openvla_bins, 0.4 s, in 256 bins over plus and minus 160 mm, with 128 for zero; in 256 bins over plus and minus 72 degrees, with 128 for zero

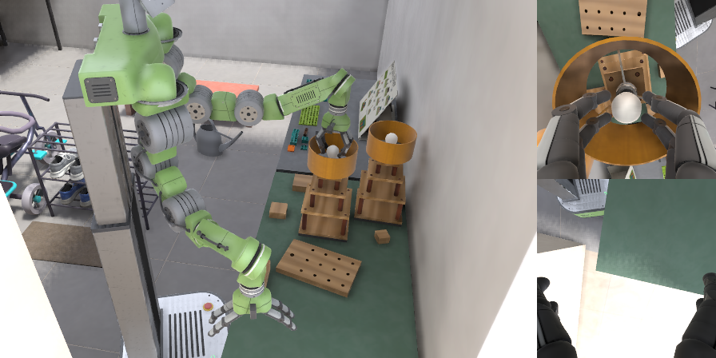R -41 379 1190, -1 81 59, 100 -5 8, 126, tips 19 -101 127, 18 102 129, -18 102 129, -18 -102 129. L 226 -102 1638, -1 81 59, -91 -26 33, 43, tips 18 29 147, 18 -30 146, -18 -30 146, -18 30 147. Base. Camera 1228, 1 -81 -59

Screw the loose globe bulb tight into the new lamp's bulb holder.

128 128 128 128 128 128 255 128 128 128 128 128 128 128 128 128 128 128 128 128 129 128 128 128 128 55 128 120 128 128 135 128 128 134 128 128 122 128 128 128 128
